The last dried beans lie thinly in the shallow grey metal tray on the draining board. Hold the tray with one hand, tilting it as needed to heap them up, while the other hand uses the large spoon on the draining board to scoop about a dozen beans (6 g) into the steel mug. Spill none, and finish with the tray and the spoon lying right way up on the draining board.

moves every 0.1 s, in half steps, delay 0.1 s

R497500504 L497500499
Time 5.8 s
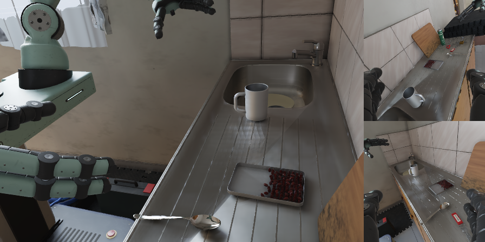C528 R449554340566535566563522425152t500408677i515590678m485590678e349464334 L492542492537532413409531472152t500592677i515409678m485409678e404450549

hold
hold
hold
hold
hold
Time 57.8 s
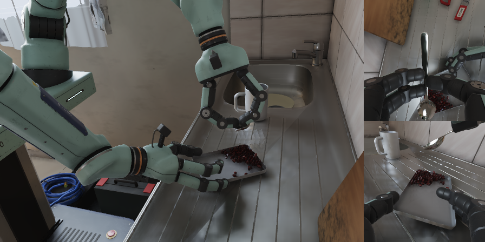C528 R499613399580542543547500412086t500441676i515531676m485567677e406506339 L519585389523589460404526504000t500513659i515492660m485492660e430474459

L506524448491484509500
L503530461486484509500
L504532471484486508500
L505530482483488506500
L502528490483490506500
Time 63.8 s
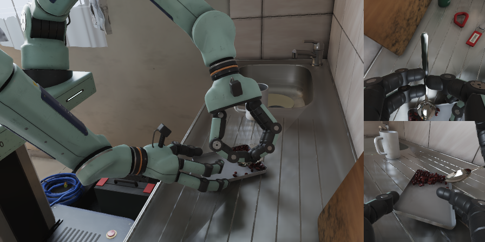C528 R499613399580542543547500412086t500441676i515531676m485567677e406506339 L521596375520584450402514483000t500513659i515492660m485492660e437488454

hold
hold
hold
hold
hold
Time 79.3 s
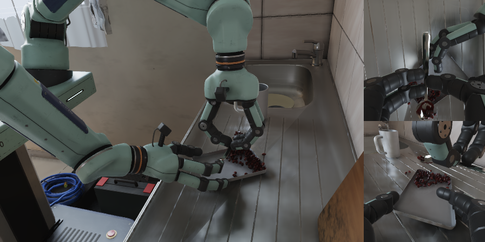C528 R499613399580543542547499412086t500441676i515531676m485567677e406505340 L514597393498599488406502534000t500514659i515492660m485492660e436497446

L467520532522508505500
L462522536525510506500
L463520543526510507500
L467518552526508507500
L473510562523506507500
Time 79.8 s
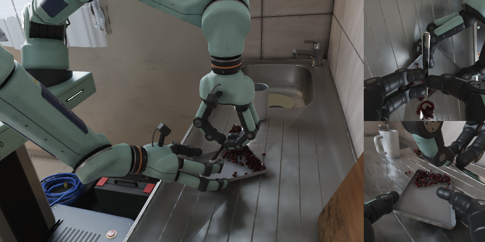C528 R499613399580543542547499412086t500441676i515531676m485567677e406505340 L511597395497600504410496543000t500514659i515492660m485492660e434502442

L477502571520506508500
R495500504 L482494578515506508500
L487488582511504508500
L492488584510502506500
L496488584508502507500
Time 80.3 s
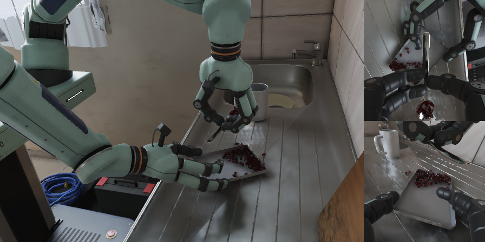C528 R499613399580543542547499412086t500441676i515531676m485567677e406505340 L512590407497599514414490549000t500514659i515492660m485492660e433498443

R495500504499498498500 L500494582
R496500506496498497500 L505496582
R496498506493500499500 L506500581504498505500
R496496506488500499500 L510502580502498504500
R496494506485498496500 L514504575498496505500
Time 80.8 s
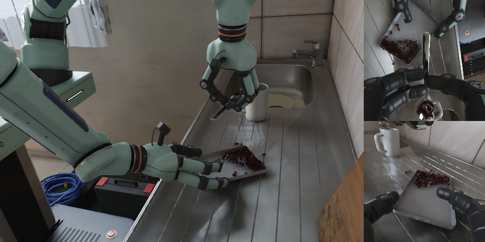C528 R499612399580544540547494412086t500441676i515531676m485567677e407504341 L517586424495599515414488550000t500514659i515492660m485492660e435490450

R496496506484498494500 L515504573497494508500
R496496506484500494500e520506523 L517506567495490509500
R496496506482500495500 L515510564494486510500t500496497
R496494506482498495500 L515512562490484512500
R496494506482498495500 L512514561488482512500
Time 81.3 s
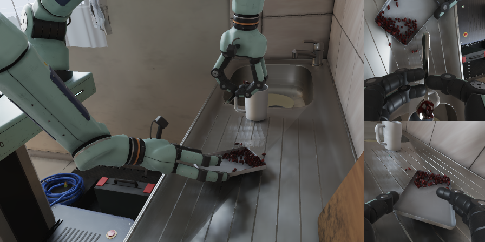C528 R499611400582546534548478415086t500441676i515531676m485567677e410497350 L526584439488599507411486544000t500514659i515492660m485492660e445491463

R496496506485500496500 L509520560489480514500
R495498504488500497500 L503522556488480517500
R495498504490500498500 L495524554485480519500
R497500504492500497500 L486524549482482518500
L478524542477482518500
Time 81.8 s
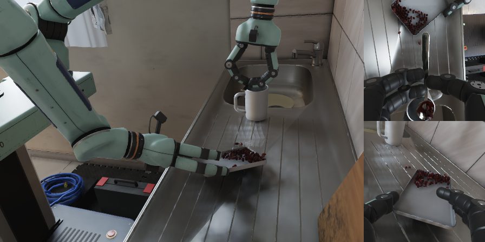C528 R499610400583548529548468418086t500441676i515531676m485567677e412494356 L535583448480597489407485532000t500513659i515492660m485492660e456499477

L473522535476480519500
L470522530474480519500
L467522529471480518500
L467524527471482518500
L468524525471482518500
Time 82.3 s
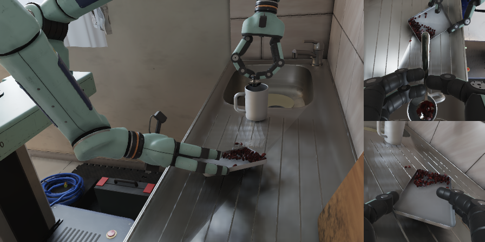C528 R499610400583548529547467418086t500441676i515531676m485567677e412494356 L539580451478589460404486522000t500513659i515492660m485492660e461500491

L469524524471482518500
L469522524471484518500
L469520524470486517500
L469522524469486515500
L469522528467488514500
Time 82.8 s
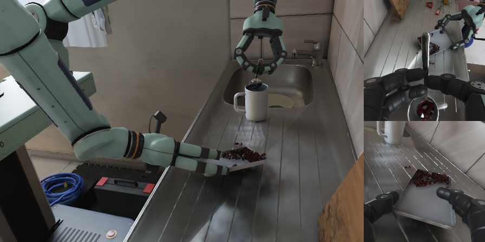C528 R499610400583548529547467418086t500441676i515531676m485567677e412494356 L542577454480573435402485514000t500513659i515492660m485492660e463502505

L472520529466490512500
L472520529465492510500
L472518525465492510500
L476516525465492510500
L478514524467494509500
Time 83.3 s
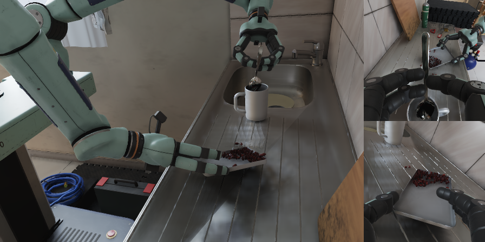C528 R499610400583548529547467418086t500441676i515531676m485567677e412494356 L543575460484549414401488511000t500513659i515492660m485492660e464507519

L477514522467494509500
L477512520469494509500
L477516516476494510500
L478514509480496510500
hold
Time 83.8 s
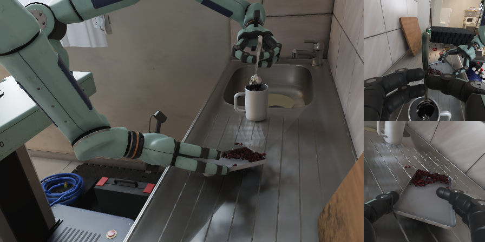C528 R499610400583548529547467418086t500441676i515531676m485567677e412494356 L544573466488527404401489509000t500513659i515492660m485492660e465515528

L477514498495500507500
L476516496
L474518497497500508500
Le518576469
hold
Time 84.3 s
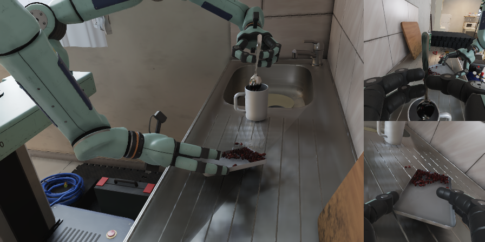C528 R499610400583548529547467418086t500441676i515531676m485567677e412494356 L544573466489524404401489509000t500513659i515492660m485492660e465516528

hold
hold
hold
hold
hold
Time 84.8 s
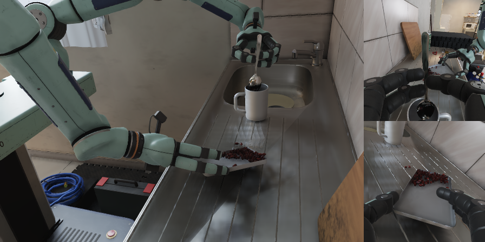C528 R499610400583548529547467418086t500441676i515531676m485567677e412494356 L544573466488524404401489509000t500513659i515492660m485492660e466516527

hold
hold
hold
hold
hold
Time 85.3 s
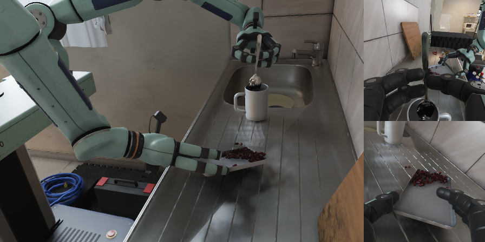C528 R499610400583548529547467418086t500441676i515531676m485567677e412494356 L544573466488524404401489509000t500513659i515492660m485492660e466516527

hold
hold
hold
hold
hold
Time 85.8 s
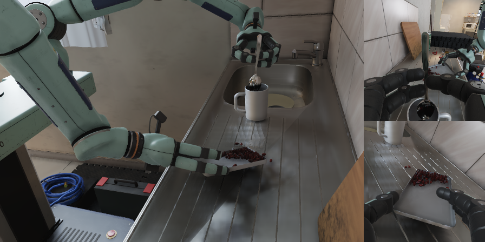C528 R499610400583548529547467418086t500441676i515531676m485567677e412494356 L544573466488524404401489509000t500513659i515492660m485492660e466516527

hold
hold
hold
hold
hold
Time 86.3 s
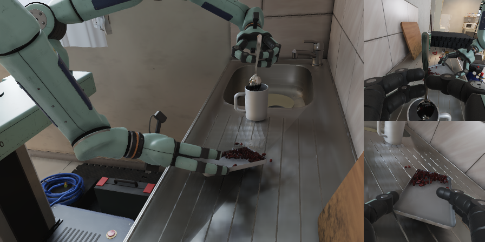C528 R499610400583548529547467418086t500441676i515531676m485567677e412494356 L544573466488524404401489509000t500513659i515492660m485492660e466516527

hold
hold
hold
hold
hold
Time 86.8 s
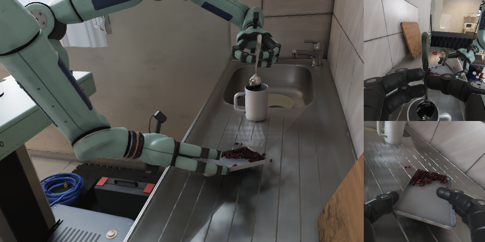C528 R499610400583548529547467418086t500441676i515531676m485567677e412494356 L544573466488524404401489509000t500513659i515492660m485492660e466516527

hold
hold
hold
hold
hold
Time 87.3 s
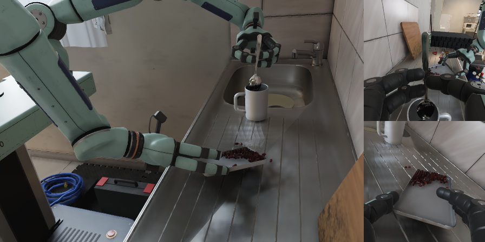C528 R499610400583548529547467418086t500441676i515531676m485567677e412494356 L544573466488524404401489509000t500513659i515492660m485492660e466516527

hold
hold
hold
hold
hold
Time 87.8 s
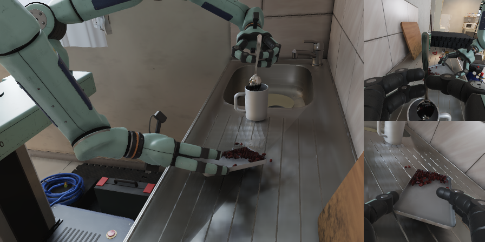C528 R499610400583548529547467418086t500441676i515531676m485567677e412494356 L544573466488524404401489509000t500513659i515492660m485492660e466516527

hold
hold
hold
hold
hold
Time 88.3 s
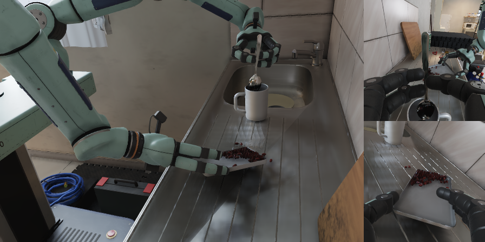C528 R499610400583548529547467418086t500441676i515531676m485567677e412494356 L544573466488524404401489509000t500513659i515492660m485492660e466516527

hold
hold
hold
hold
hold
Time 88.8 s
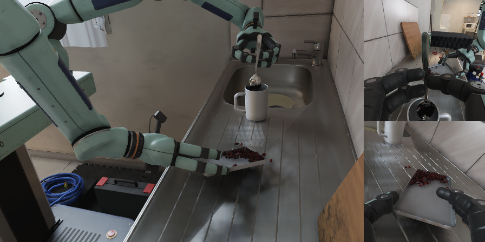C528 R499610400583548529547467418086t500441676i515531676m485567677e412494356 L544573466488524404401489509000t500513659i515492660m485492660e466516527

hold
hold
hold
hold
hold
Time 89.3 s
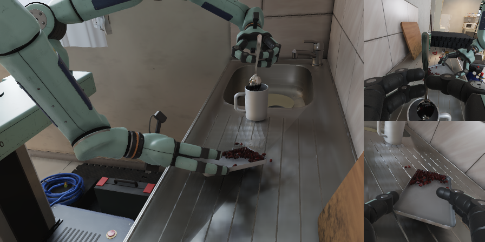C528 R499610400583548529547467418086t500441676i515531676m485567677e412494356 L544573466488524404401489509000t500513659i515492660m485492660e466516527

hold
hold
hold
hold
hold
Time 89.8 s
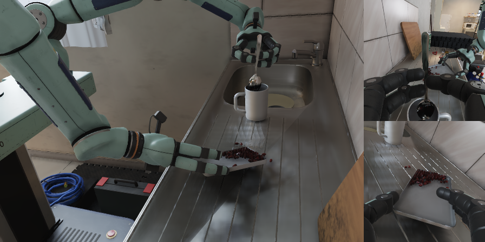C528 R499610400583548529547467418086t500441676i515531676m485567677e412494356 L544573466488524404401489509000t500513659i515492660m485492660e466516527

hold
hold
hold
hold
L479512494503500505500
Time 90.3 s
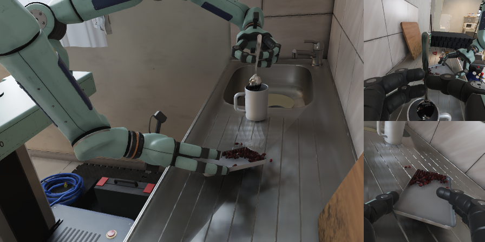C528 R499610400583548529547467418086t500441676i515531676m485567677e412494356 L544573466488524404401489509000t500513659i515492660m485492660e466516527

L480506492506498504500
L481498485512496503500
L485492478519494502500
L486482467526492498500
L486478458530492494500
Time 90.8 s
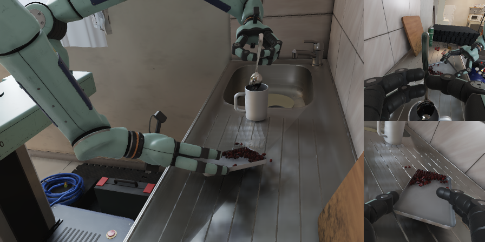C528 R499610400583548529547467418086t500441676i515531676m485567677e412494356 L544571462492535407401490505000t500513659i515492660m485492660e464507525

L486474444532494493500
L485478436532496493500
R496500502502500499500 L481482425532496493500
R496502502504500500500 L477486416531498491500
R496502502508500503500 L471494409527498491500
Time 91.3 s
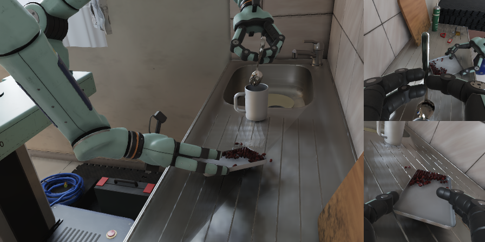C528 R499610400583547530547469418086t500441676i515531676m485567677e412494355 L540566443499562421400496498000t500513659i515491660m485492660e454483506

R496504500512500503500 L469504408523498493500
R496504500514500502500e498544463 L467514409520498495500
R497506499517500503500 L466522408518498496500
R497506499518500505500 L465528406514498497500
R497506499520500504500 L465530406512498497500
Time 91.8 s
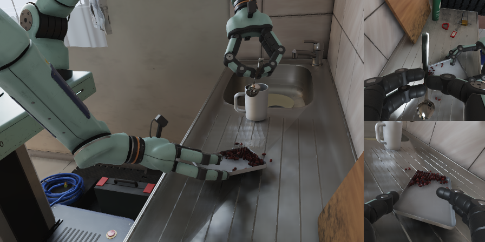C528 R499611400582546535547482414086t500441676i515531676m485567677e409499347 L532570418502574433400500497000t500513659i515491660m485492660e447477488

R498506501519500502500 L465530406512496497500e506562403
R496504502517500503500 L463532407512496497500e505566400
R496504500517500503500 L465534410512496497500
R497502499514500502500 L470534421509496496500
R496504502510500502500 L477538434506496495500
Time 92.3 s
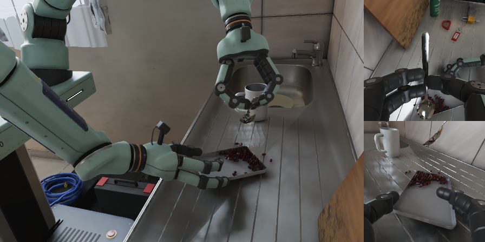C528 R499613399580543541547496412086t500441676i515531676m485567677e406504341 L525578396505580441400502494000t500513659i515491660m485492660e442479472

R497502504507500501500 L480542445503494496500
L487546460501494497500
L491546469498494496500
L494540478498494496500
L495532485498496496500
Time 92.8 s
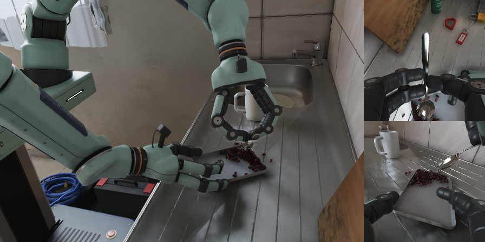C528 R499613399580542543547500412086t500441676i515531676m485567677e405506339 L522591383510582443401505490000t500513659i515491660m485492660e440487460

L495522489498496496500
L497514495
L497506499
hold
R495500504503500501500
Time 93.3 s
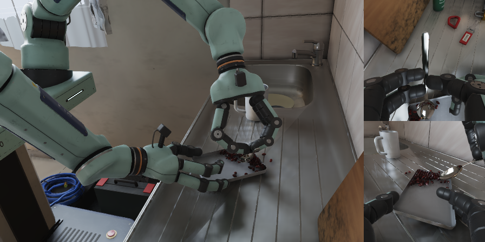C528 R499613399580542543547500412086t500441676i515531676m485567677e405506339 L522595380512581443401506488000t500513659i515491660m485492660e441489459

hold
hold
hold
hold
hold
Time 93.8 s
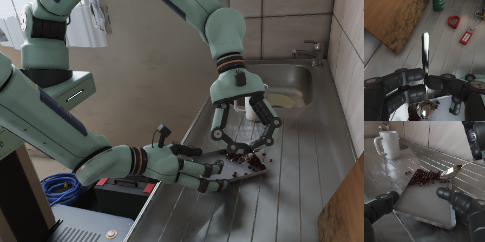C528 R499613399580542543547500412086t500441676i515531676m485567677e405506339 L522595381512581443401506488000t500513659i515491660m485492660e441489459

hold
hold
hold
hold
hold
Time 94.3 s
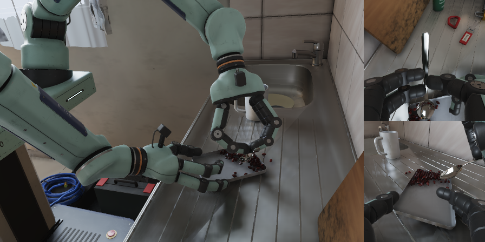C528 R499613399580542543547500412086t500441676i515531676m485567677e405506339 L522595381512581443401506488000t500513659i515491660m485492660e441489459

hold
hold
hold
hold
hold
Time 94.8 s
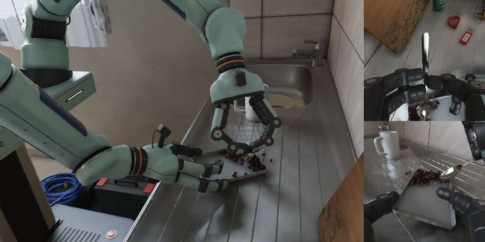C528 R499613399580542543547500412086t500441676i515531676m485567677e405506339 L522595381512581443401506488000t500513659i515491660m485492660e441489459

hold
hold
hold
hold
hold
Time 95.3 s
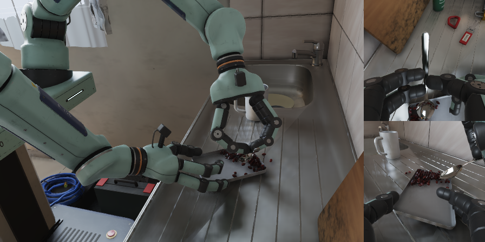C528 R499613399580542543547500412086t500441676i515531676m485567677e405506339 L522595381512581443401506488000t500513659i515491660m485492660e441489459

hold
hold
hold
hold
hold
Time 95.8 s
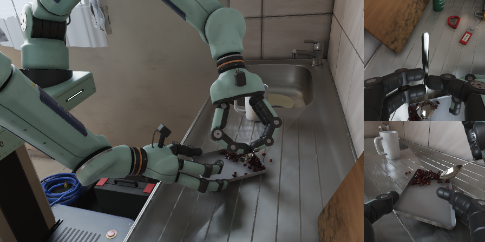C528 R499613399580542543547500412086t500441676i515531676m485567677e405506339 L522595381512581443401506488000t500513659i515491660m485492660e441489459

hold
hold
hold
hold
hold
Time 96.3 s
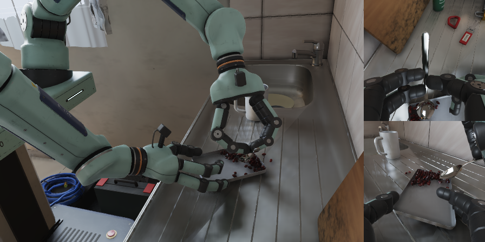C528 R499613399580542543547500412086t500441676i515531676m485567677e405506339 L522595381512581443401506488000t500513659i515491660m485492660e441489459

hold
hold
hold
hold
hold
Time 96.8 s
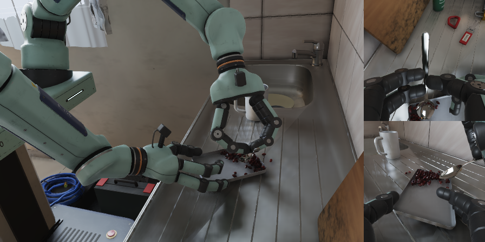C528 R499613399580542543547500412086t500441676i515531676m485567677e405506339 L522595381512581443401506488000t500513659i515491660m485492660e441489459

hold
hold
hold
hold
hold
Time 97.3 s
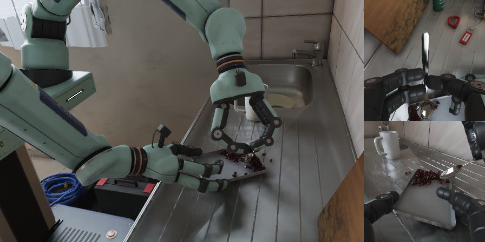C528 R499613399580542543547500412086t500441676i515531676m485567677e405506339 L522595381512581443401506488000t500513659i515491660m485492660e441489459

hold
hold
hold
hold
hold
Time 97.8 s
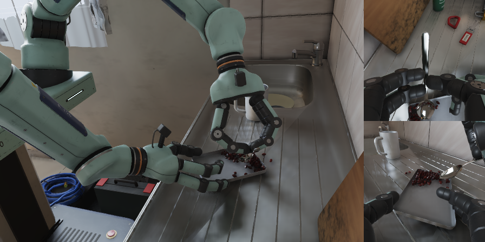C528 R499613399580542543547500412086t500441676i515531676m485567677e405506339 L522595381512581443401506488000t500513659i515491660m485492660e441489459

hold
hold
hold
hold
hold
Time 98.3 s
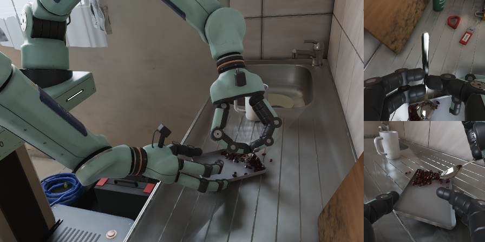C528 R499613399580542543547500412086t500441676i515531676m485567677e405506339 L522595381512581443401506488000t500513659i515491660m485492660e441489459

hold
hold
hold
hold
hold
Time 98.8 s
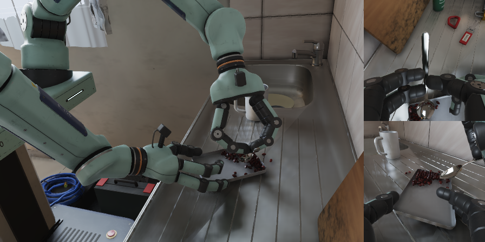C528 R499613399580542543547500412086t500441676i515531676m485567677e405506339 L522595381512581443401506488000t500513659i515491660m485492660e441489459

hold
hold
Rm500461498
hold
hold
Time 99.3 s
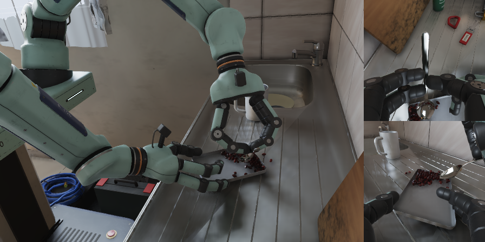C528 R499613399580542543547500412086t500441676i515531676m485567677e405506339 L522595381512581443401506488000t500513659i515491660m485492660e441489459

hold
hold
R497498504505500502500 L496502502500500500500
R497496504510500502500 L496508497504500500500
R496494502513500505500 L495512494510502502500
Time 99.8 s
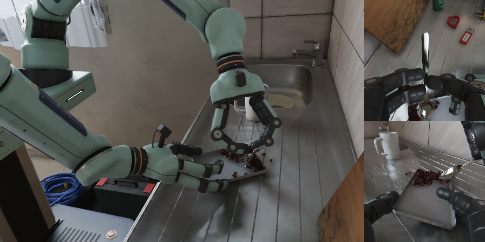C528 R499613399580542543547503412086t500441676i515531676m485567677e405506338 L522595380511582443401506488000t500513659i515491660m485492660e441489459

R498494501514498506500 L495516489512502503500
R498492501513498505500 L493520490514502502500
R496494502511500504500 L492522493512502501500
R495498503508500503500 L492518497509502500500
R495498504 L491512509505504496500
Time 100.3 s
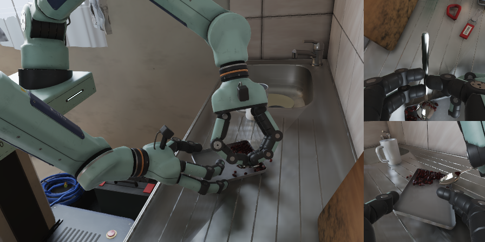C528 R499611398578540548546514413086t500441676i515531676m485567677e401508334 L521601378508588453400505492000t500513659i515491660m485492660e439496450

L487506520502504490500
R496498506502500499500 L485500528500504487500
L484496530499504485500
L484496532499504485500
L483496533500506487500
